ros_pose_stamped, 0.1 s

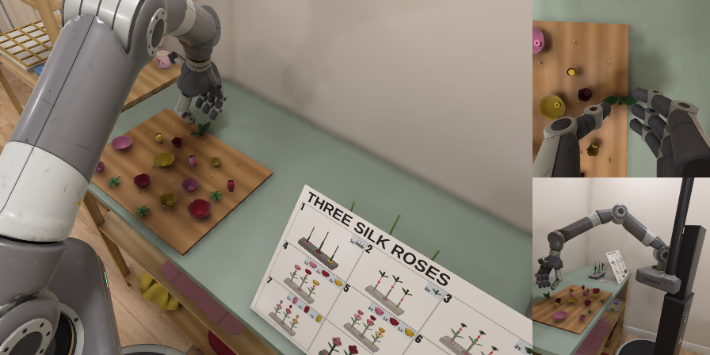R 473 570 96, -3 20 -98, 91 40 5, 34, tips 0 -30 175, 30 27 178, 0 27 178, -30 27 178. Camera 268 -271 764, 31 60 -74, 91 -42 3
pose: {position: {x: 0.4730, y: 0.5699, z: 0.0957}, orientation: {x: -0.541, y: -0.835, z: -0.074, w: 0.068}}
gripper: {position: 0.0339}
thumb: {thumb_x: 0.0000, thumb_y: -0.0297, thumb_z: 0.1754}
index: {index_x: 0.0303, index_y: 0.0273, index_z: 0.1777}
middle: {middle_x: 0.0000, middle_y: 0.0275, middle_z: 0.1779}
ring: {ring_x: -0.0303, ring_y: 0.0271, ring_z: 0.1778}

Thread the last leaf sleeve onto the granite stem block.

pose: {position: {x: 0.4731, y: 0.5701, z: 0.0865}, orientation: {x: -0.541, y: -0.835, z: -0.074, w: 0.068}}
gripper: {position: 0.0239}
thumb: {thumb_x: 0.0000, thumb_y: -0.0217, thumb_z: 0.1754}
index: {index_x: 0.0303, index_y: 0.0193, index_z: 0.1777}
middle: {middle_x: 0.0000, middle_y: 0.0185, middle_z: 0.1779}
ring: {ring_x: -0.0303, ring_y: 0.0181, ring_z: 0.1778}
